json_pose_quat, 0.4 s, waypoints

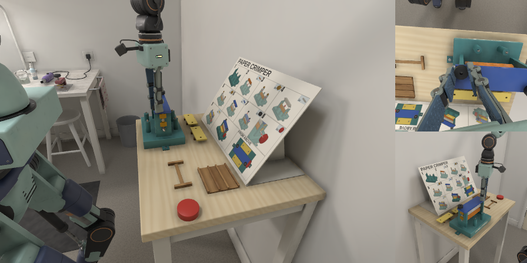R 373 138 152, 0 0 -100, -33 95 0, 26. Base. Camera 329 -490 399, 25 84 -49, 96 -27 2
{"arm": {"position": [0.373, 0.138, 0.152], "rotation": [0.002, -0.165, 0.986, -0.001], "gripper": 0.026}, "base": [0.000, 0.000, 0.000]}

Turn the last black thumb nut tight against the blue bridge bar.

{"arm": {"position": [0.373, 0.139, 0.152], "rotation": [0.001, -0.029, 1.000, -0.002], "gripper": 0.017}}
